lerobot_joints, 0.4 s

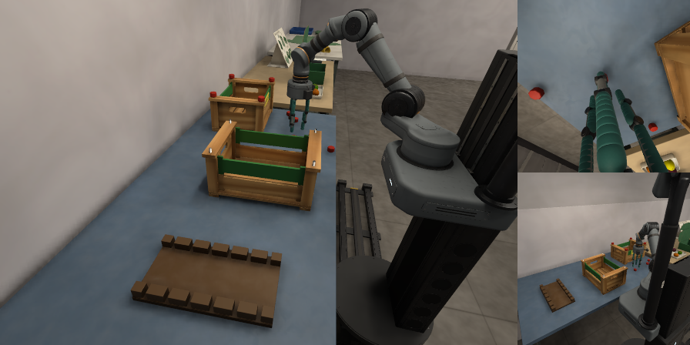R joints 66 -37 38 92 -16 59 -147, 475 -338 847, -1 1 -100, 98 20 -1, 50. Torso joints 682. Base. Camera 398 798 1361, 17 -81 -56, -97 -22 3
{"j1.pos": 66.0, "j2.pos": -36.8, "j3.pos": 37.7, "j4.pos": 92.3, "j5.pos": -15.6, "j6.pos": 59.2, "j7.pos": -146.6, "grip.pos": 39, "t1.pos": 682.4, "forward.pos": 0.0, "left.pos": 0.0, "turn_left.pos": 0.0}

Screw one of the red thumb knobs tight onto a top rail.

{"j1.pos": 66.1, "j2.pos": -37.1, "j3.pos": 38.7, "j4.pos": 93.0, "j5.pos": -14.9, "j6.pos": 57.0, "j7.pos": -145.2, "grip.pos": 39, "t1.pos": 682.3, "forward.pos": 0.0, "left.pos": 0.0, "turn_left.pos": 0.0}
